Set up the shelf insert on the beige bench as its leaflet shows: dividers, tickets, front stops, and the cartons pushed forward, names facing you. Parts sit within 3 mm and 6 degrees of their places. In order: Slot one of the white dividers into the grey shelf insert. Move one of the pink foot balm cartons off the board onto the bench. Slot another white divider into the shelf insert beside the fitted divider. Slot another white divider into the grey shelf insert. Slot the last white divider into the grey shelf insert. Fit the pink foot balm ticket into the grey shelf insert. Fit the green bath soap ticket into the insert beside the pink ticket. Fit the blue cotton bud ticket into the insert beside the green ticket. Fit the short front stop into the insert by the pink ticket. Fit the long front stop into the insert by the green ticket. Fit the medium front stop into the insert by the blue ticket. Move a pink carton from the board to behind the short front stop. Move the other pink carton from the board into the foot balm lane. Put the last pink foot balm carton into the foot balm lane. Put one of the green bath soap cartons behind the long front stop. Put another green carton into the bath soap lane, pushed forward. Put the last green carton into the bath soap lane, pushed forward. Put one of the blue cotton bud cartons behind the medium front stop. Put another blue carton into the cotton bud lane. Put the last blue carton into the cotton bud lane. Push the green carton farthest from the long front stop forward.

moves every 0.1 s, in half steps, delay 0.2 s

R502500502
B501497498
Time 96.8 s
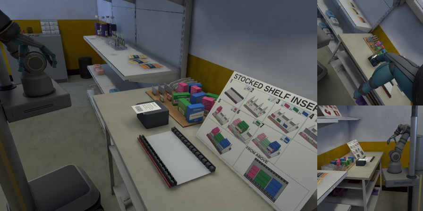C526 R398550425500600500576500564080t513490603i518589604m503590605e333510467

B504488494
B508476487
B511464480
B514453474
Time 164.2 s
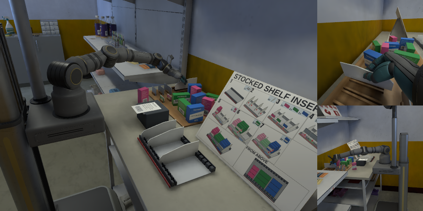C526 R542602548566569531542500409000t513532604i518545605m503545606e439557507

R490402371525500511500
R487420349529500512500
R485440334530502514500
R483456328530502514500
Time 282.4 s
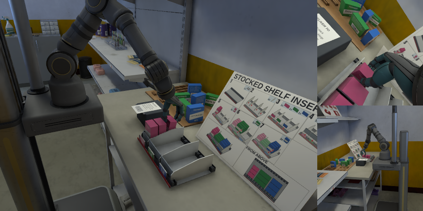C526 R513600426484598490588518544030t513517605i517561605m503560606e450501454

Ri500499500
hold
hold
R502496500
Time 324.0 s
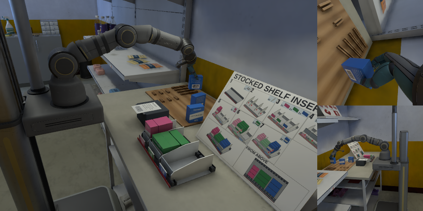C526 R554588531551586490495514599030t512517605i518559605m504559605e465529476

hold
R500482500
hold
hold
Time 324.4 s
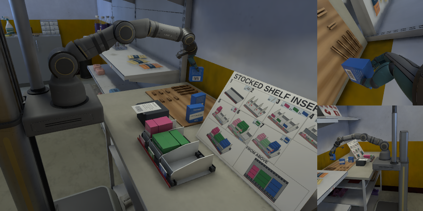C526 R554579531551586490495514599030t512517605i518559605m504559605e464527476

R500500498
R500500498
hold
hold
R500500498
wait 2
R500498498 B499496500
B498485500
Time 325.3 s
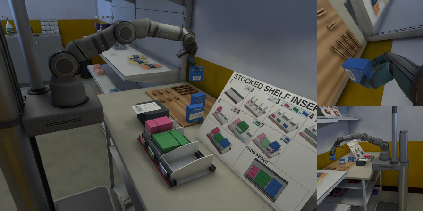C526 R554579531551586490495514599030t512517605i518559605m504559605e464527476

B496468499
B493454499
B492445499
B491443499
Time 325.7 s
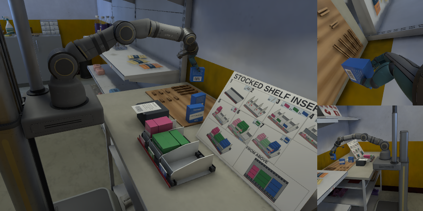C526 R556579524551586490495514599030t512517605i518559605m504559605e467527465

B492447499
B494458500
B497473500
hold
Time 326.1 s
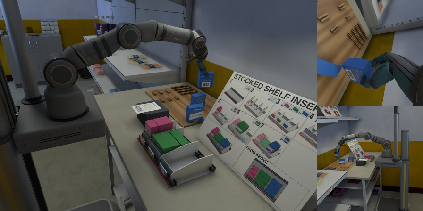C526 R563579501551586490496514599030t512517605i518559605m504559605e473527445

hold
hold
hold
hold
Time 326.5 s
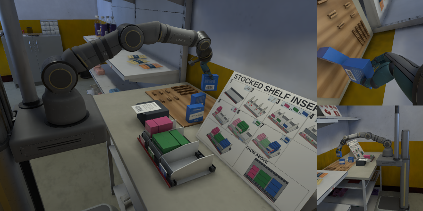C526 R564579497551586490496514599030t512517605i518559605m504559605e474527442

R491488479500524500500
R481480459500548500500
R472476438500570500500
R468480425500580500500
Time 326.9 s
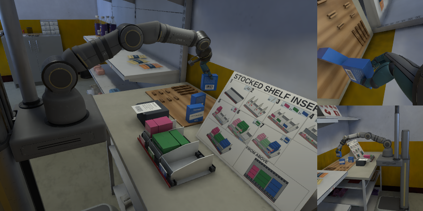C526 R564579496550586488500514599030t512517605i518559605m504559605e472523443

R468486421500584500500
R471488419500586500500
R471490419500588500500
R472490420500588500500
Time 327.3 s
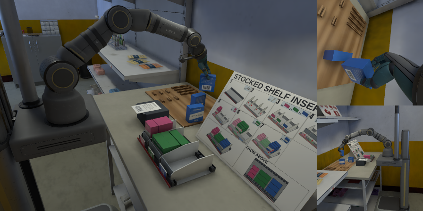C526 R559576485541586469540514591030t512517605i518559605m504559605e460511446

R472492422498588500500
R472492420498588500500
R472494420498588500500e462528557
R472494420498588498500e473532551
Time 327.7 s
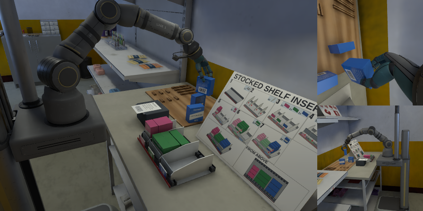C526 R554575472522586455576514564030t512517605i518559605m504559605e452511454

R470496419498588500500e486538545
R470498419498586500500
R471498417498586500500
R473500418498586500500
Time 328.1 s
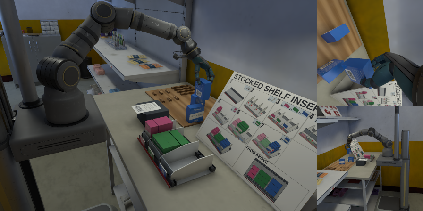C526 R548575460500586449596514523030t512517605i518559605m504559605e449515461

R471500417498588500500
R471502415498588502500
R471502413498588502500
R471502413498586502500
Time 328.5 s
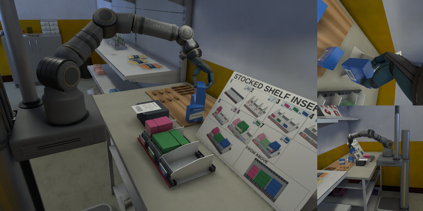C526 R543575447477586455597514478030t512517605i518559605m504559605e452520463

R471502413500586500500
R469504413500586500500
R469504413500586500500
R467506413500586502500
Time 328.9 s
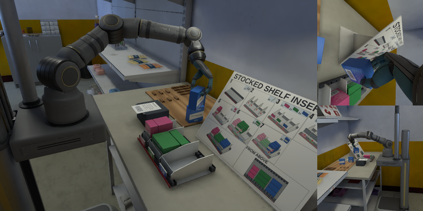C526 R538575435459586469576514437030t512517605i518559605m504559605e459524460

R468504411500586502500e552528461
R468506411500586502500e553524453
R468506411500586500500e551524450
R465508413500586500500e548518444
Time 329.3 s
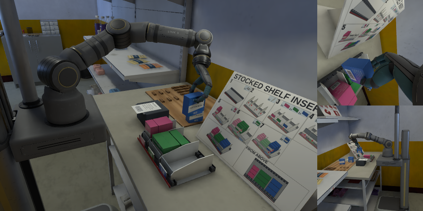C526 R533576422450586491540514409030t512517605i518559605m504559605e467528454

R464508410500586500500
R463510412500586502500
R463510412500586502500
R463512412500586502500
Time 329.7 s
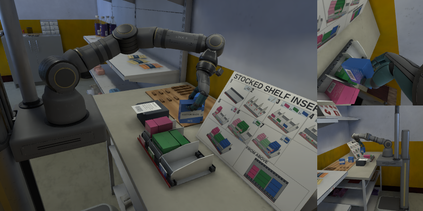C526 R527577409451586515495514401030t512517605i518559605m504559605e474531446

R461514414500586500500
R461516414500584500500
R461520414500584500500e523500422
R461526416500584500500e517492416
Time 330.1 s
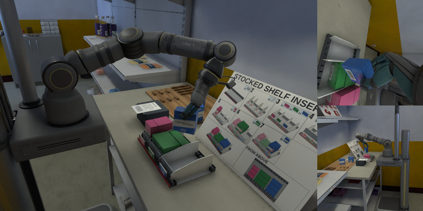C526 R522580397462586535452514414030t512517605i518559605m504559605e479532434

R462536420500580500500e511488415
R465546429500572500500e507490420
R476538450500552500500e504496442
Rt502509498i500495499e501496466
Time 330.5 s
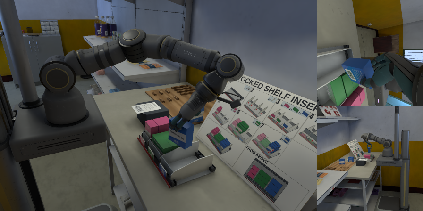C526 R517584384481586548419514443030t512517605i518559605m504559605e481531422

R495508489
hold
hold
hold
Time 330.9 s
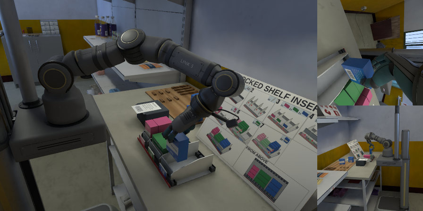C526 R515588380490586551410514458030t513517604i518560605m504559605e481530417

hold
hold
R500498502
hold
Rt500509499i500494499
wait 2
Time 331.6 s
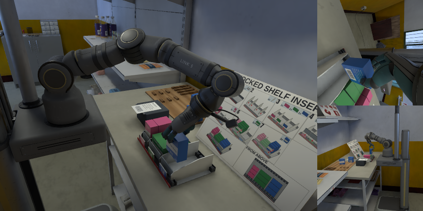C526 R515588380490586551410514458030t513517604i518560605m504559605e481530418

R502516502497498504500
R501534504495496505500
R501554504
R500562502
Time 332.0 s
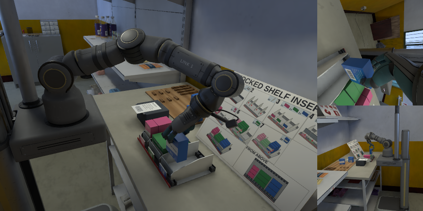C526 R515590380488586550411513457030t513517605i518560605m504559605e482531418

R498568500
R498568498
R496556497500500500500
R496540497
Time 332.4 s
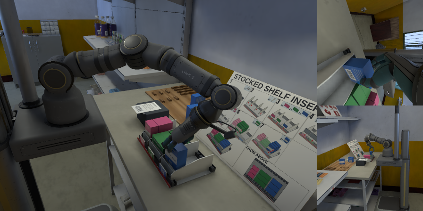C526 R515600380487586549411511456030t513517605i518560605m504559605e483536418

R496524499
R498514500t500507499i500495499
Rt500502500i500498500m500499500
Rt500499500i500501500m500501500
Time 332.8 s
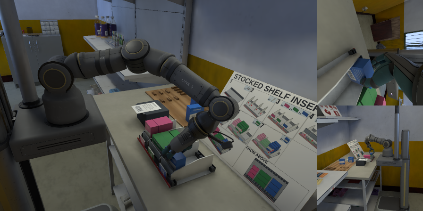C526 R514605380487586549411511456030t513517605i518560605m504559605e484538418

Rt500499500i500502500m500502500
Rt500498500i500502500m500502500
Rt500498500i500503500m500503500
Rt501497500
Rt500498500i500502500m500503500
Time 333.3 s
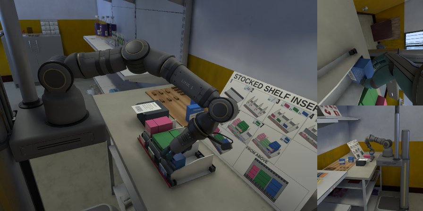C526 R514605380487586549411511456036t513514605i518563605m504562605e484538418

Rt500499500
Rt500501500
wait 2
R500494500
R500486502t500499500i499501500m500501500
R500472502
R501458504
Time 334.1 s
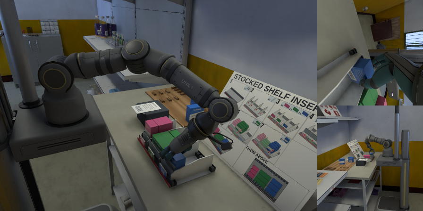C526 R514605380487586549411511456038t513514605i518564605m504565605e484538418

R505438511498496500500i500501500
R508422527496490499500t500498500i500503500m500502500
R520414559490476497500t500496500i500505500m500504500
R532414593485462494500e470456587
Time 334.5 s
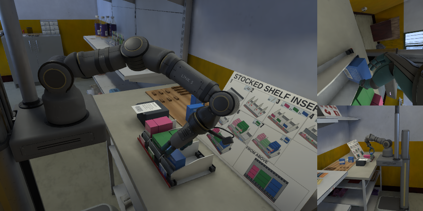C526 R514599381486587548411511455040t513513605i517565605m504566605e483534419

R542428625479450489500
R549444646478442487500
R552460656476438483500
R551474658478436481500
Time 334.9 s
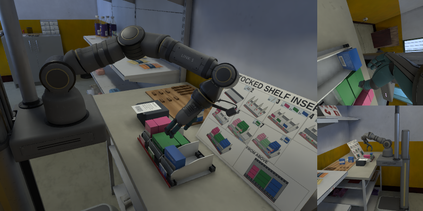C526 R520585397481592536425510435047t513510605i517570605m504569605e477527434

R551484660479436477500
R551492662481434475500
R551498662483434474500
R551502662485434474500
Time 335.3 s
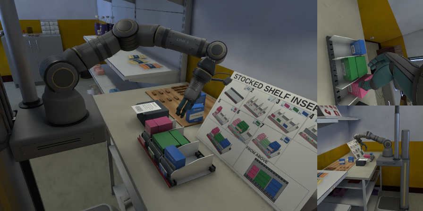C526 R527582418481596520448507415047t513509605i517570605m504569605e469526449

R551508660490434472500
R549512660492436471500
R549516658494436469500
R549520658496436469500
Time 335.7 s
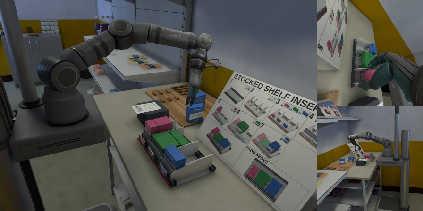C526 R535583442491599507482505402047t513509605i517570605m504569605e463528458

R550524656500434468500
R550528654502434468500
R548532650506436469500
R546534641506440471500
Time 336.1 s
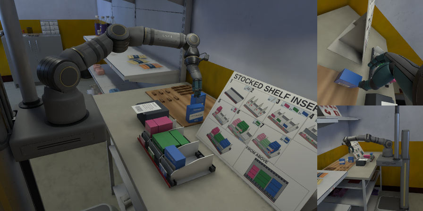C526 R543586466505600504517503402047t513509605i517570605m504569605e459534464

R542540625507446475500
R534544604509456479500
R523534568508470487500
R513522536
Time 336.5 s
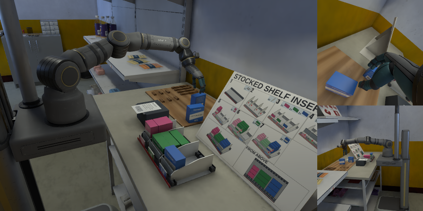C526 R550591488518598510547500412047t513509605i517570605m504569605e459541467

hold
R504502501
hold
hold
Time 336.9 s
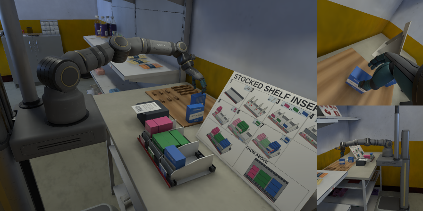C526 R553595495521597514556500417047t513509605i517570605m504569605e460543467

R503516494
R501534492500500498500
R501546492
R501544496t500503500i500498500m500497500
R500532498t500506500i500495500m500495500
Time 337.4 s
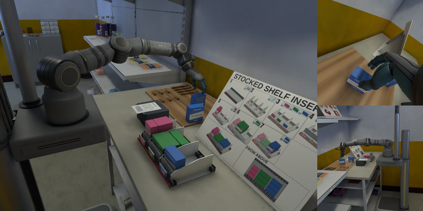C526 R553598495521597515556500417047t513509605i517570605m504569605e460544467

R500522498m500495500
Rt500505500i500495500m500495500
Rt500504500i500495500m500495500
Rt500504500i500495500m500495500
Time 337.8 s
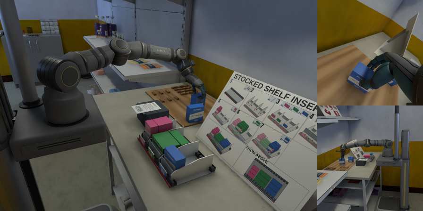C526 R553603495522597515556500417038t513514605i517566605m504565605e460546468

Rt500504500i500494500m500495500
Rt500500499i500494500m500499500
Rt500502500i500498500m500499500
Rt500507499i500497499m500498499
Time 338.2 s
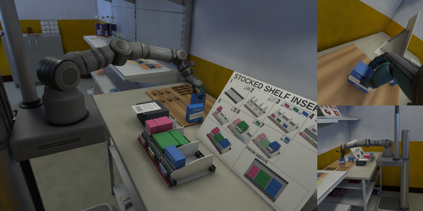C526 R553603495522597515556500417031t513516605i517560606m504560606e460546468

Rt501512498i500496499m500497499
Rt501511498
Ri500494499m500496499
R501498496
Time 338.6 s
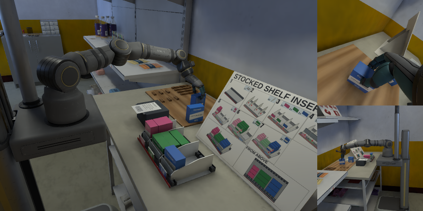C526 R553603495522597515556500417030t513518605i517560606m504560605e460546468

hold
Rt500509498
hold
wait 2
R500494500
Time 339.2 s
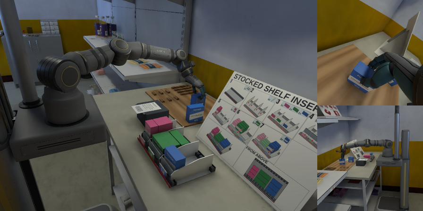C526 R553603494522597515556500417029t513518604i518560606m504560605e459546468

R500486500
R500472498e497494504
R499446492500498502500
R499416480499494504500
R494390453499484508500
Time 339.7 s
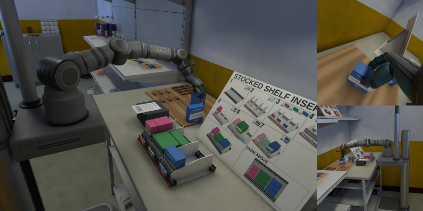C526 R553601494522597514556500417029t513518604i518560606m504560605e459545468

R486380421498472516500
R477390386497458522500
R470410361498448528500
R467436340500442530500
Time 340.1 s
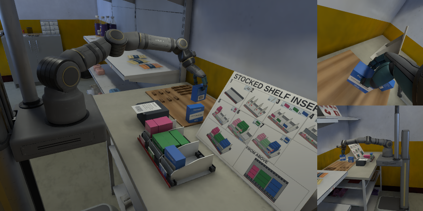C526 R552585487516597516563502422029t513518604i518560606m504560605e453529467

R464456332502440531500
R463474327504438529500
R463486325508436527500
R463496325511436522500
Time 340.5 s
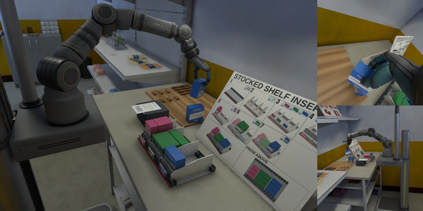C526 R546575464496598518582514444029t513518604i518560606m504560605e449508453

R463502325512436518500
R461508325515436512500
R461514327515436506500
R461520327516436500500e522494408
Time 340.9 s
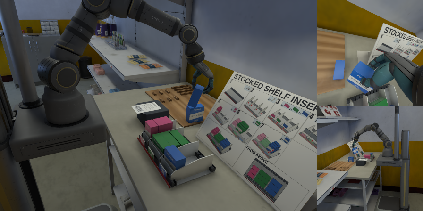C526 R540575437478596519593526475029t513518604i518560606m504560605e451498433

R460526329517436496500
R460532331515438490500
R459540339516440488500
R463546356512446485500
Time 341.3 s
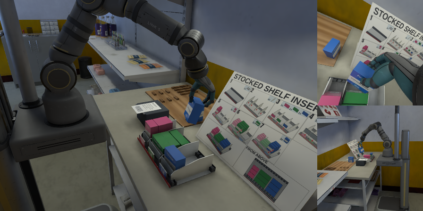C526 R534578411470594518595528510029t513518604i518560606m504560605e455498419

R466548380510454487500
R476536420505470491500
R486522458
hold
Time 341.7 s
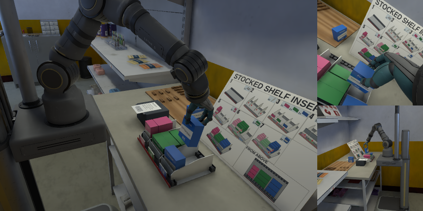C526 R528584389472595517590520538029t513518604i518560606m504560605e461503408

hold
hold
hold
hold
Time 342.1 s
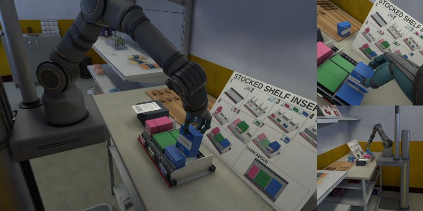C526 R527586385473595516589518542029t513518604i518560606m504560605e461503406

hold
R502498502
hold
hold
R502500500
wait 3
R496500499
R494504499500500498500
R494516499
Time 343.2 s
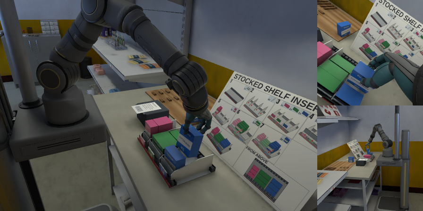C526 R527587385473595516589518542029t513518604i518560606m504560605e461503406

R496530499
R498548500
R498560500
R498566500t501509499
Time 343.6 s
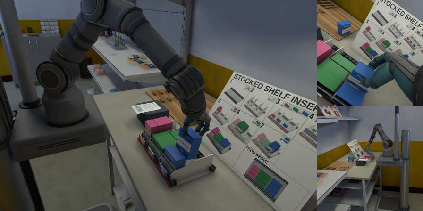C526 R526590385474595516589518542029t513518604i518560606m504560605e462504406

R496568499
R498556500
R496540497
R498524498
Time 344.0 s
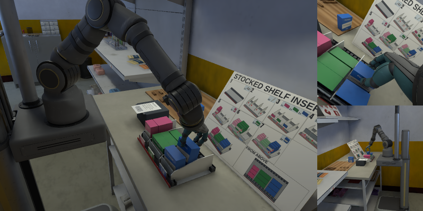C526 R526600385473595516589518542030t513517605i518559606m504560605e465508404

R498514500t501507499i500495499m500497499
R502506502t500502500i500498500m500499500
Rt500499500i500501500m500501500
Rt500499500i500502500m500502500
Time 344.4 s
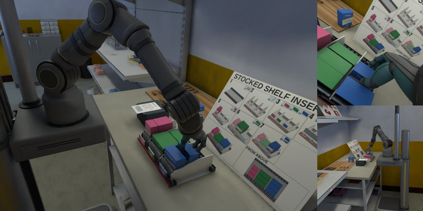C526 R525604385474595516589518542030t513517605i518559606m504560605e467509403

R502502500t500498500i500502500m500503500
Rt500498500i500503500m500503500
Rt500497500i500503500m500503500
Ri500503500
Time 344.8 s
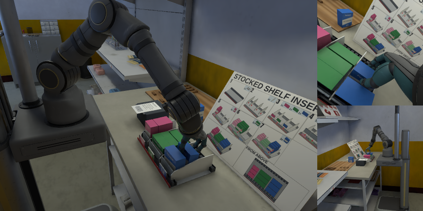C526 R526604385474595516589518542035t513515605i518562606m504563605e467509403

hold
hold
R500494500
R500486502t500499500i500502500m500501500
